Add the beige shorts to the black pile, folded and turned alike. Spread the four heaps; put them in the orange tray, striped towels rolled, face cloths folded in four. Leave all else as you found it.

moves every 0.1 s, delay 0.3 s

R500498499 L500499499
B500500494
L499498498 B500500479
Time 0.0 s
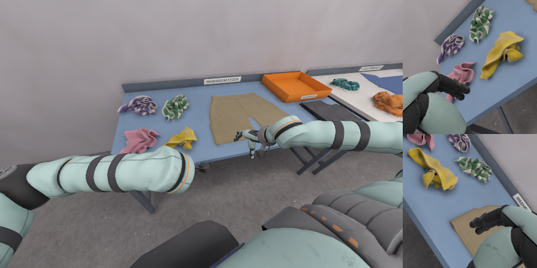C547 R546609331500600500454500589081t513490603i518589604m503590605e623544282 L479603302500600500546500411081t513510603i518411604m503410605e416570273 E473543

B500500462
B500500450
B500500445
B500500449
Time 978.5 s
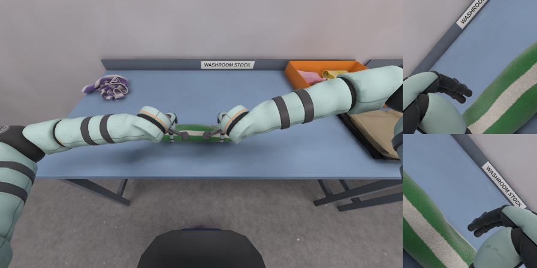C553 R518604331499599511499489599075t513495604i518582605m504583605e586531295 L472604331500599511501511401074t513504605i518417606m503417605e399564287 E500540

R500500511489500500500t500502500i501500500m500499500 L500500512488500500500t500496500i500504500m500504500
R500500511488500500500t500509500i500496500m500497500 L501500513488500500500t500497500i500502500m500502500
R500500511488500500500t499501500i500498500 L501499513489500500500t500486500i499508500m500505500
R500500511489500500500i500498500m500498500 L500499512489500500500t500499500i499500500m500501500
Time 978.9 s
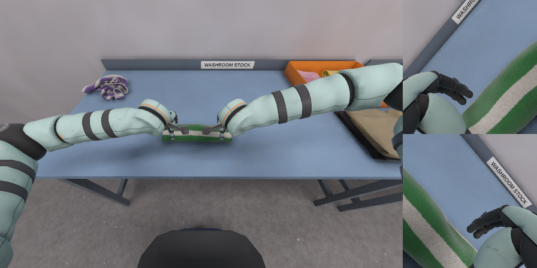C553 R518604333500600502499498600066t513500604i517578605m504579605e586530295 L472604333500600502501502400067t513501605i518421606m503421605e400563288 E500540

R500503511489500501500 L500503511488500500500t500490500i500506500m500504500
R501506511488500501500t500498500 L500506511488500500500t500506499i500497499m500498500
R501507511488500500500 L500507512488500500500
R500508510489500500500 L500508510489500500500i500497500
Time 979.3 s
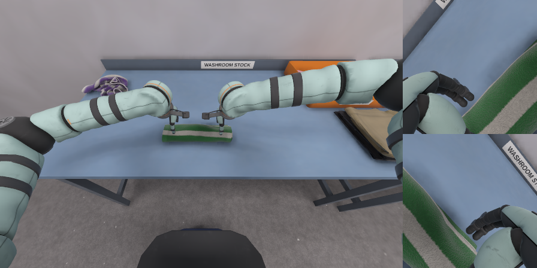C553 R518605338501599484499516599060t513504604i518576605m504576605e583531296 L472605339500599484501484401054t513492605i517426606m503425605e404561291 E500540

R499509506493500500500 L500509505494500500500t500503500m500499500
R500510501 L500510501498500500500
R501510498499500500500 L500511499499500500500
R501509498 L500510498
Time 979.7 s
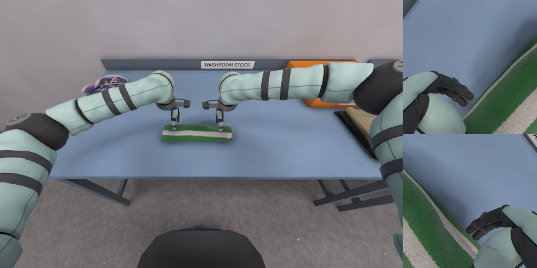C553 R518609343500594466499534594062t513502604i518576606m504576605e579535298 L472609343500594465501465406060t513497604i517424605m503424605e410561294 E500540

R500506499 L500505499
hold
hold
hold
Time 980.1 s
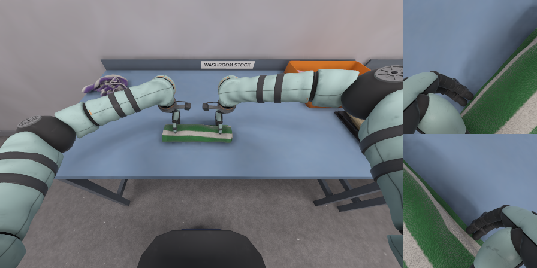C553 R518614343500593462499538593062t513502604i518576606m504576605e578539299 L472614344500593463501463407061t513498604i518424606m503424605e411564294 E500540

Rt500506500i500495500m500494500 L500499498t500494500i500505500m500506500
R500499498t500512500i500490500m500489500 L500499497t500488500i500510500m500511500
Rt500512500i500489500m500488500 L500499497t500488500i500511500m500512500
R500499498t500511500i500489500m500488500 Lt500489500i500511500m500512500
R500499498m500493500 L500499498m500504500
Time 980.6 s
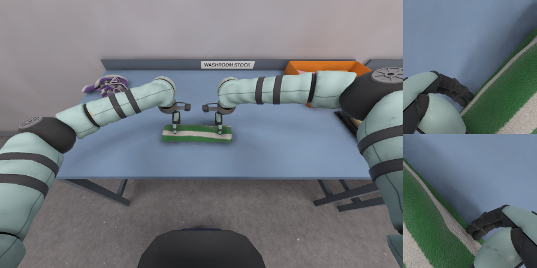C553 R518614343500593463499537593061t513503604i518576606m504576605e578539299 L472614344500593463501463407060t513497604i518425606m503424605e411564294 E500540

R501500498t501514498i500491498m500496499 L500500498t501486498i500509498m500504499
Rt503529491i499482495m500491497 Lt502471491i500518495m500509497
R500500498t504538484i499475491m500487496 L501499498t504462483i499525490m500515495
Rm500487496 L501500498t503469485i499521492m500514496
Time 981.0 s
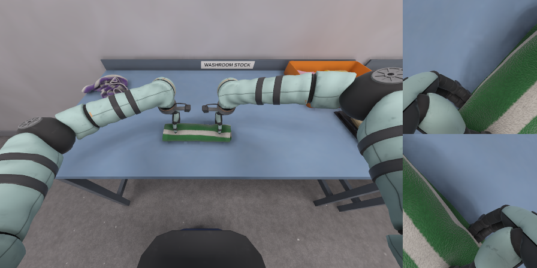C553 R518615343500593463499537593035t512515605i518563606m504562605e578539299 L472615343500593463501463407035t513485605i517437606m503438605e411564294 E500540

Rt502521491i500485495m500491498 L500500498t502480491i500514495m500509498
R500500498t501514495i500489497m500494499 Lt502487495i501510498m500504500
Rt500508498i500492499m500496500 L499500498t501493498i501507499m501502500
R500500498t500505499i500494499m500496500 L500501498t500495500i500505500m500502501
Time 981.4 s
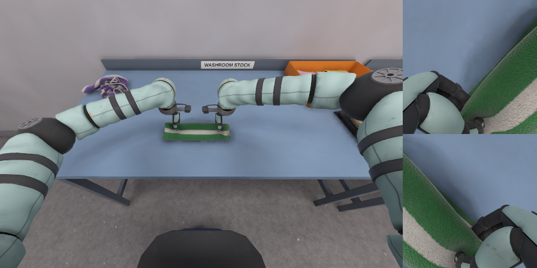C553 R518615342500593463499537593010t514531601i517552603m504554603e578540299 L472615343500593463501463407008t513468601i516449602m503447602e411565294 E500540

R500500497t499503500i500495499m500497500 Lt500498500i500504500
Rt499502500i500497499 L500501498t499499501i500503500m500502501
R501501498t499501500i500498500m500498500 L500501497t499499500
Rt499500500 Lt499500500i500502500
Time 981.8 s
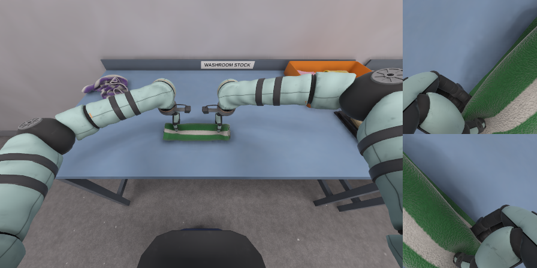C553 R518615342500593463499537593012t514529603i518552605m504554604e578540299 L472615343500593463501463407010t514470602i517448604m504447604e411565294 E500540

Rt499499500i500499500m500499500
Lt499500500i501501500m500501500
Rt499499501
Ri499500500 Lt499500501
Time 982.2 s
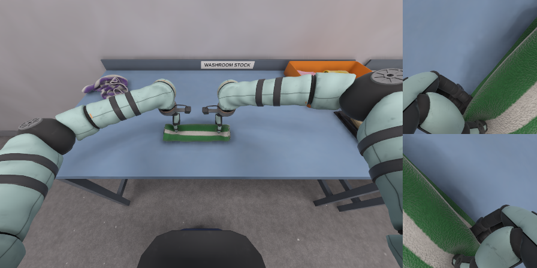C553 R518616342500593463499537593014t514527603i518552605m504553605e578540299 L472615343500593463501463407012t513473604i517448605m503447605e411565294 E500540

Ri500501500
R500499498t499500500
R500496496505500500500i501500500 L500496496504500500500
R500491493510500500500i500499500 L500491492510500500500m500502500
R501488491513500500500e507486496 L500488490514500500500
R500488490514500500500 L500487490514500500500
R500488489513500500500 L500489488513500500500
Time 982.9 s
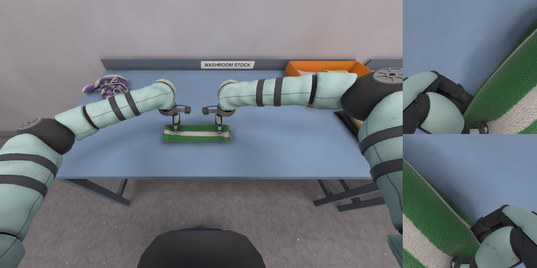C553 R518615341500594465499535594017t513525604i518554605m504553605e579539298 L472615342500594465501465406014t513474605i518448605m503447606e410565293 E500540

R500489487511500500500 L500490487512500500500t500498499
R501491486511500500500 L500491486511500500500i500502500
R501492485511500500500 L500491485510500500500
R500494484511500500500 L500494484510500500500
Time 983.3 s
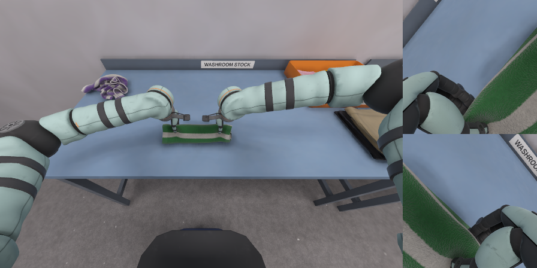C553 R518610338500599485499515599017t513524604i518553605m504553605e583533296 L472610339500599485501485401014t513475605i518448605m503449606e404564290 E500540

R500497483510500500500 L501497483510500500500
R500500482510500499500 L500499482510500501500
R500501482510500499500 L500500482510500501500
R500501483508500500500 L501502483509500500500
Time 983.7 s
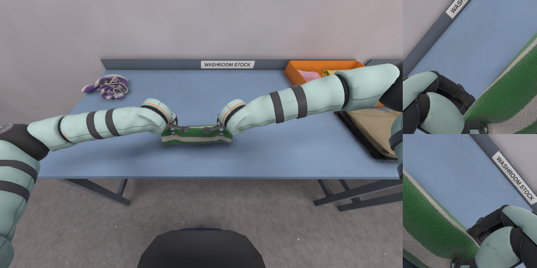C553 R518607333499600502499498600017t513524604i518553605m504553605e585531295 L472607333500600502501502400013t513474604i518449606m503449606e400564288 E500540

R500503484507500500500 L501504484507500500500
R500505485507500500500 L500505485506500500500
R500506486506500500500 L500505486506500500500
R500506488505500500500 L501506488505500500500
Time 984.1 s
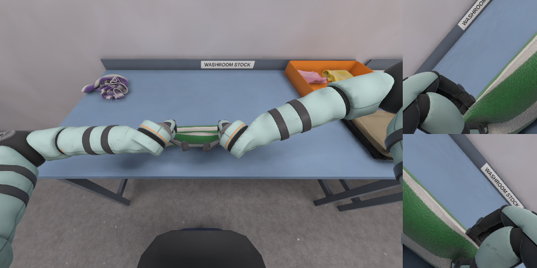C553 R518608326500599517499483599017t513524604i518553605m504553605e584532296 L472608326500598518501518402013t513474604i518449606m503449606e398568286 E500540

R500506490504500500500e494506504 L501506490503500500500
R500506490e496509503 L500506491502500500500e500505498
R501505492502500500500e500514501 L500505492502500500500
R501502494e501511500 L501502494
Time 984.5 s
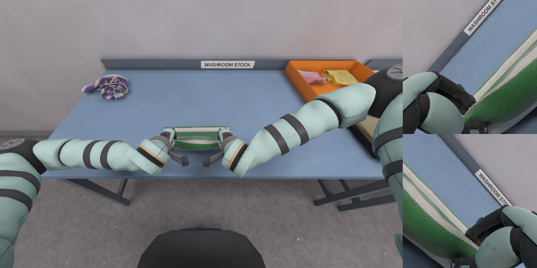C553 R518611320499596526499474596017t513524604i518553605m504553605e582537297 L472611321500596526501526404013t513474604i518449606m503449606e398573284 E500540

hold
hold
hold
R500499499 L500499499
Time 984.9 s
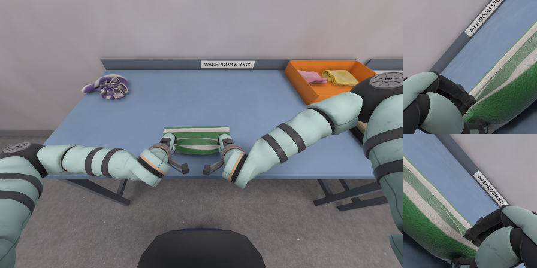C553 R518613317499596529499471596018t513523605i518553605m504553605e581541298 L472613318500596529501529404013t513474604i518449606m503449606e398575283 E500540

R500499499 L500499499
R500500499 L500500500
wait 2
L500499499501500500500
Rt500499500i500502500m500502500 L500499498t500501500i500498500m500499500
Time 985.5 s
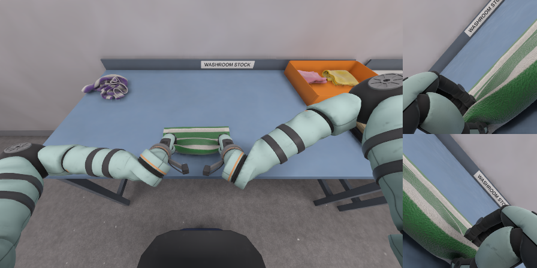C553 R518613317499596529499471596018t513523605i518553605m504553605e581541298 L472613318500596529501529404013t513474604i518449606m503449606e397575283 E500540

Rt500492501i500509501m500509501 Lt500509501i500490501m500490501
R500499498499500500500t500486500i500516500m500516500 L500498498499500500500t500517500i500482500m500482500
R500498497498500500500t500485500i500516500m500517500 L500497497498500500500t500517500i499481500m500481500
R500497497498500500500 L500497497498500500500i499485499m500484499
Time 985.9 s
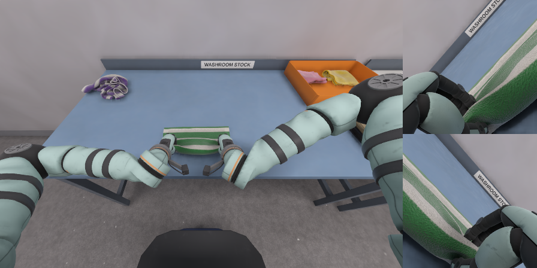C553 R518613317499596529499471596019t513523605i518554605m504554605e581541298 L472614318500596530501530404014t513475604i518448606m503448606e397575283 E500540

R500496497498500500500 L501496497498500500500i500493499m500493499
R500495497497500500500i500502500 L501495498497500500500i500498500
R501493498496500500500 L501494498496500500500m500501500
R501492499496500500500 L500492499495500500500i500501500
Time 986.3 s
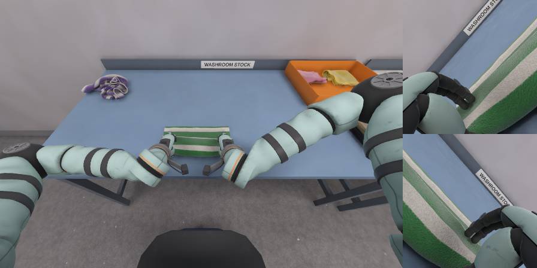C553 R518613316499596527499473596051t513508605i518570605m504571605e582541298 L472613317500596527501527404051t513492605i517428606m503428606e397575283 E500540

R500492500495501500500 L500491500495500500500
R500489502494501500500 L500489502495500500500
R500486504494500500500 L500487504494500501500
R500486508494499500500 L501486508493500500500
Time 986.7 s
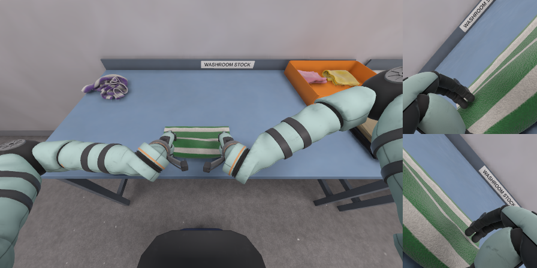C553 R518611316499598521499479598053t513506605i518572605m504572605e583538297 L472611317500598521501521402053t513493605i518428606m503428605e397573284 E500540

R500488513493500500500 L501487512493500500500
R500491519493500500500 L500490519493500500500
R500493522494500500500 L500493522494500500500
R500495514 L500495514497500500500
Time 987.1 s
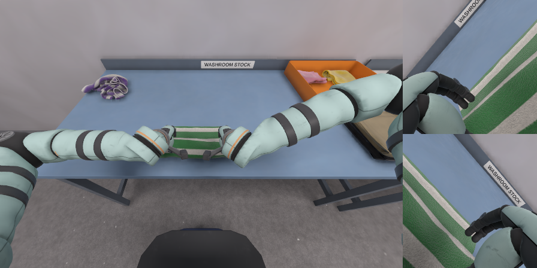C553 R518606319500599511499489599053t513506605i518572605m504572605e585533295 L472606319500599511501511401052t513493605i518428605m503428605e397567286 E500540

hold
hold
hold
R501499499500500500500
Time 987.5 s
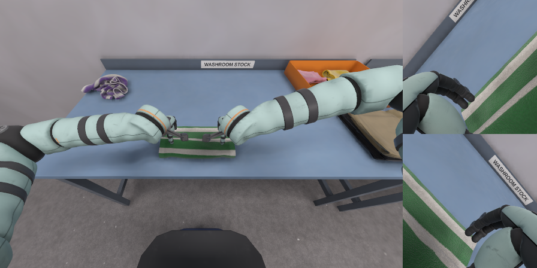C553 R518604326500600503499497600053t513506605i518572605m504572605e587531294 L472604326500600503501503400052t513493605i518428605m503428605e399564287 E500540

hold
R500499503t500505500i500495500m500494500 L501500503t500495500i500506500m500506500
R500501510499500500500t500510500i500489500m500489500e498500501 L500501510499500500500t500489500i500511500m500511500
R500502515t500511500i500488500m500488500 L500502514498500500500t500489500i500512500m500512500
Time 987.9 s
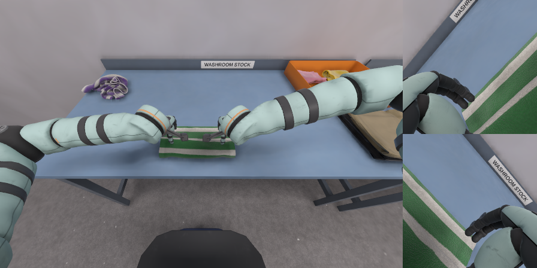C553 R518604326500600504499496600053t513506605i518572605m504572605e587531294 L472604326500600504501504400052t513493605i518428605m503428605e398564287 E500540

R500502517499500500500t500503500i500499500m500499500 L500502515t500497500i500502500m500501500
R500502517499500500500t501510498i500494499m500496499 L500502515499500500500t501484497i500510498m500505498
R500502517499500500500t500501500i500497500m500497500 L500502516499500500500t500497500i500502500m500503500
R500505516499500500500t500504500i500496500 L500504516t500499500i500502500m500501500
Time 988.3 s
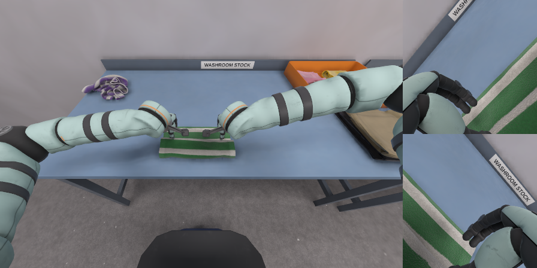C553 R518605331500600502499498600034t513515605i518561606m504562605e586531295 L472605331500600502501502400033t513484605i518439605m503438606e399565288 E500540

R500509515t500511498i500493498m500496499 L500509515500500500500t501489497i500508498m500506499
R500512515t500501500i501500500m500499500 L500513514t500502500i500499500m500501500
R501514515i500501500 L500514515
R500514511 L500514511
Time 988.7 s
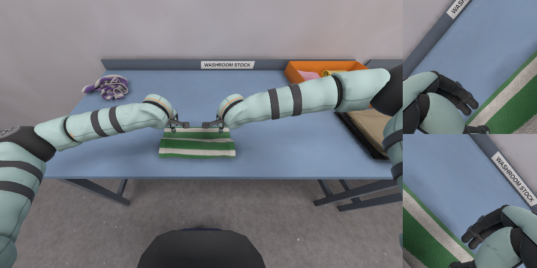C553 R518608339500600500499500600028t513519605i518559605m504559605e585534296 L472608339499600500501500400026t513479604i518442605m503440605e402566289 E500540

R500514505 L500514505
R500511500t500499500 L500510500
L500504499
hold
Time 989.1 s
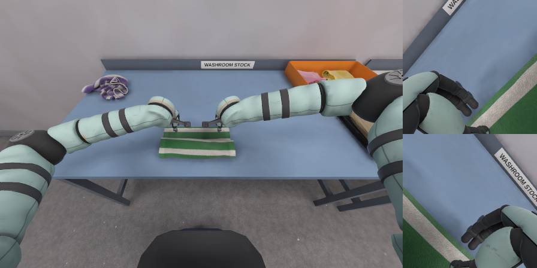C553 R518614345500600500499500600026t513520604i518558605m504559605e583539297 L472615345499600500501500400025t513480604i518441605m503442605e404570289 E500540

hold
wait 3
R500498499 L501497498
hold
hold
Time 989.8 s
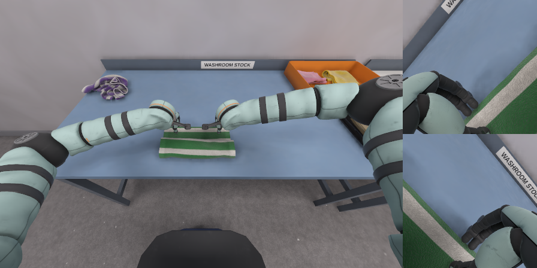C553 R518617345500600500499500600027t513520604i518559605m504559605e583542298 L472617345499600500501500400026t513480604i518441605m503442605e404572288 E500540

hold
R500503499 L500503499
R500506499 L500507499
R500504499
L500500499
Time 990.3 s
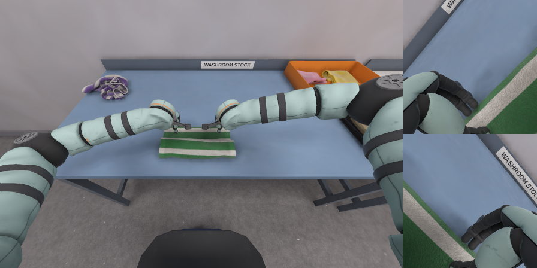C553 R518617345500600500499500600027t513520604i518559605m504559605e582542298 L472617345499600500501500400026t513480604i518441605m503442605e404572288 E500540

hold
Lm500499500
Rt500502500i500498500m500498500 Lt500498500i500502500m500502500
Rt500505500i500496500m500495500 Lt500496500i500504500m500504500
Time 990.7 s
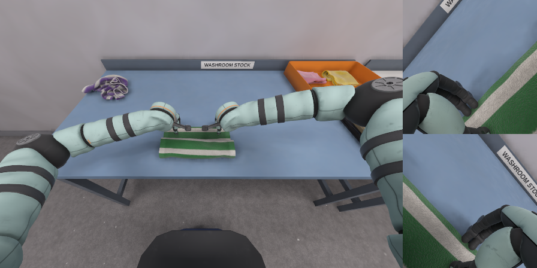C553 R518619345500600500499500600027t513520604i518559605m504559605e582543298 L472619345499600500501500400026t513480604i518441605m503442605e405573288 E500540

hold
Ri500496500m500495500 Lt500496500i500504500m500504500
Rt500504500i500496500m500495500 Lt500496500i500504500m500504500
Rt500504500i500496500 Li500504500m500504500
Rt500504500i500496500m500495500 Lt500497500i500504500m500504500
Rt500505500i500496500m500495500 Lt500496500i500504500m500504500
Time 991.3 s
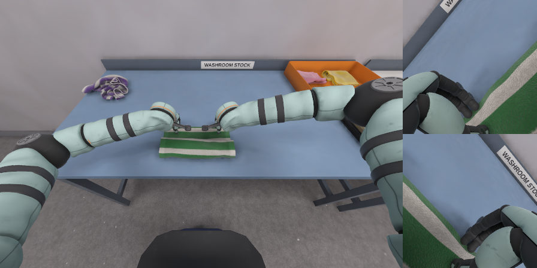C553 R518619345500600500499500600019t513523604i518555605m504554605e582543298 L472619345499600500501500400020t513477604i518445605m503446605e405573288 E500540

Rt500505500i500495500m500495500 Li500504500m500504500
Rt500505500i500495500m500495500 Lt500496500i500504500m500504500
Rt500506500i500495500m500494500 Lt500495500i500505500m500504500
Rt500506500i500495500m500494500 Li500505500m500505500
